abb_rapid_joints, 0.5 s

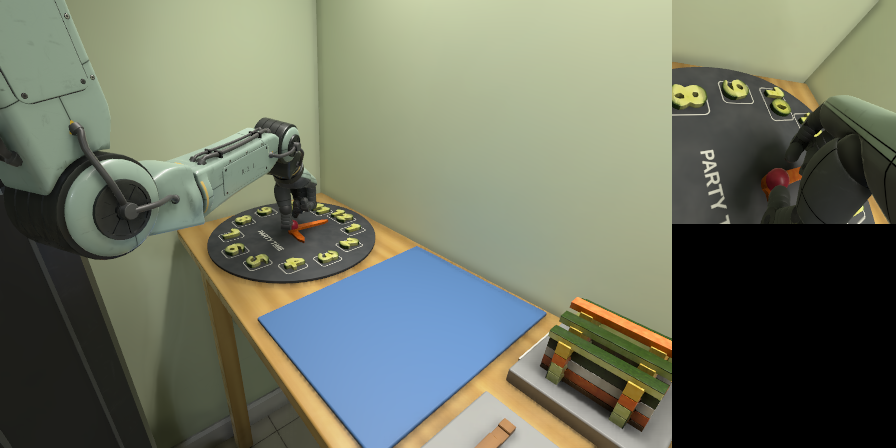R joints -85 1 94 9 -57 -15, 76 507 897, 0 2 -100, -13 99 2, 18, tips 22 30 129, 23 83 131, 8 52 89, -13 49 79. Torso joints 827. Base. Camera 415 -185 1270, -28 85 -44, 95 32 0
MoveAbsJ [-85.3,0.5,93.8,8.9,-57.0,-14.5], vmax, fine, tool0;
g_MoveTo 18.1;
Set_thumb [22.4,30.2,128.9];
Set_index [22.8,82.5,130.7];
Set_middle [8.2,52.2,89.1];
Set_ring [-13.2,48.6,79.1];
Set_torso [827.4];
Set_base [0.0,0.0,0.0];

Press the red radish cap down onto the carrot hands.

MoveAbsJ [-85.3,0.5,95.6,8.7,-58.9,-14.2], vmax, fine, tool0;
g_MoveTo 14.6;
Set_thumb [22.4,33.2,128.9];
Set_index [22.8,78.5,130.7];
Set_middle [8.2,52.2,88.8];
Set_ring [-13.1,48.5,79.0];
